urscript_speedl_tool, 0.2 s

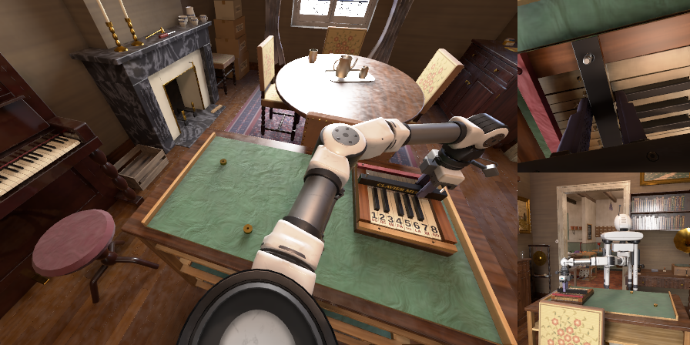R 523 486 372, 0 100 0, -29 0 -96, 27. Base. Head -1 47. Camera 573, 0 74 68, 100 0 0

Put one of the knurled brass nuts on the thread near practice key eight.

speedl(in_tool([0.000, 0.000, -0.047, 0.00, 0.00, 0.00]), a=5)
rq_move(171)
set_base([0.000, 0.000, 0.00])
set_head([0.00, 0.00])
